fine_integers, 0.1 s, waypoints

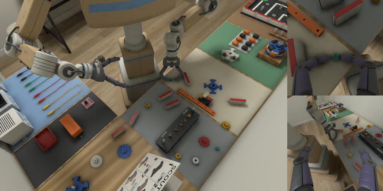R 303 -117 240, -15 82 -55, 98 8 -16, 126, tips 0 -74 146, 0 74 147. L 256 137 1, 47 -15 -87, -29 -96 0, 27, tips 0 22 130, 0 -22 130. Base. Camera 830 -109 865, -52 7 -85, 26 96 -8
30344,-11699,23955,-15805,-15790,-6803,12610,0,-7439,14612,0,7364,14673,25649,13683,60,29297,-4391,7748,2739,0,2185,12979,0,-2213,13010,0,0,0

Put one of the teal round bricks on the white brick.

30360,-11712,23952,-15806,-15800,-6809,12610,0,-7436,14613,0,7360,14675,25633,13696,16,29299,-4409,7737,2157,0,1787,12980,0,-1712,13013,4,-4,-2
